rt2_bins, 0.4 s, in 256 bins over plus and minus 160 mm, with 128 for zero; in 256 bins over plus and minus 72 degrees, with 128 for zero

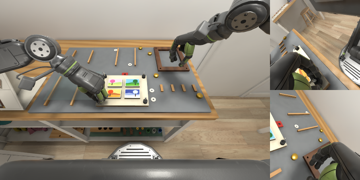R 439 -176 135, -1 -1 -100, 87 49 -2, 22, tips 15 28 124, 24 65 125, 6 66 126, -10 41 66, -21 39 59. L 308 149 52, -1 1 -100, 26 96 0, 9, tips 14 -34 124, 24 -58 125, 7 -58 125, -10 -43 55, -22 -42 51. Base. Head 0 54. Camera 94 0 409, 59 0 -81, 0 -100 0

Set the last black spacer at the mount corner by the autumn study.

0 128 128 128 128 128 128 195 128 128 128 128 128 128 128 128 128 128 128 128 128 128 128 128 128 123 128 128 128 255 129 134 130 129 125 128 128 125 130 128 128 128 128 128 128 128 128 128 128 128
